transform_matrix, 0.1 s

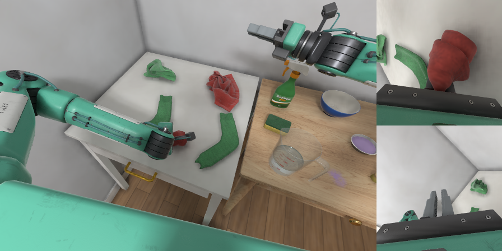R 655 -53 1154, 44 90 0, 69 -33 -64, 10. L 513 176 786, 66 11 -74, -73 -12 -67, 8. Base. Head 12 52. Camera 129 15 1375, 60 13 -79, 21 -98 0
right matrix: 0.578 0.689 0.437 0.655 -0.281 -0.334 0.900 -0.053 0.766 -0.643 0.001 1.154; gripper: 0.010
left matrix: 0.165 -0.734 0.658 0.513 -0.986 -0.121 0.112 0.176 -0.003 -0.668 -0.744 0.786; gripper: 0.008
base: 0.000 0.000 0.000
head: 0.210 0.907

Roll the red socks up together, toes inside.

right matrix: 0.578 0.689 0.437 0.655 -0.282 -0.334 0.899 -0.053 0.766 -0.643 0.001 1.154
left matrix: 0.166 -0.734 0.658 0.507 -0.986 -0.122 0.113 0.175 -0.002 -0.668 -0.744 0.784; gripper: 0.007
